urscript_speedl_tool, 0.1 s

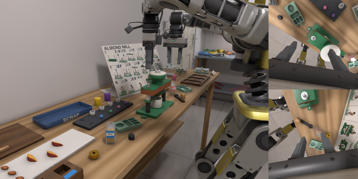R 206 176 1021, 0 100 0, -84 0 54, 42. L 62 147 792, 0 100 0, 16 0 99, 90. Base. Camera 1193, 0 31 95, 100 0 0

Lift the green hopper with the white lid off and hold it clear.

speedl(in_tool([0.000, 0.000, 0.000, 0.00, 0.00, 0.00]), a=5) # right
rq_move(158) # right
speedl(in_tool([-0.051, 0.209, -0.044, 0.01, 0.01, 1.05]), a=5) # left
rq_move(41) # left
set_base([0.000, 0.000, 0.00])
